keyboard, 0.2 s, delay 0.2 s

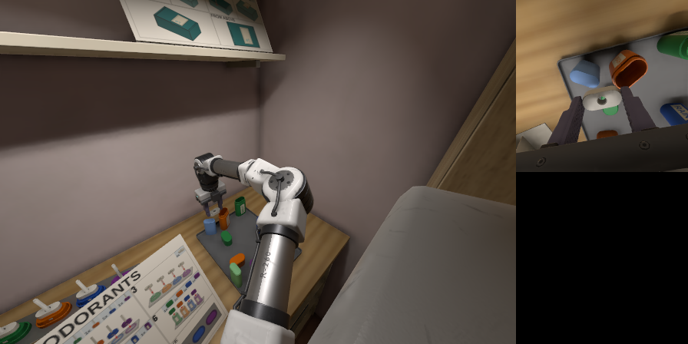R -186 510 546, 0 100 1, 73 -1 68, 49. Base. Head -42 31. Camera 651, 0 51 86, 100 0 0

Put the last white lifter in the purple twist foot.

> a46 s36 e2 x4
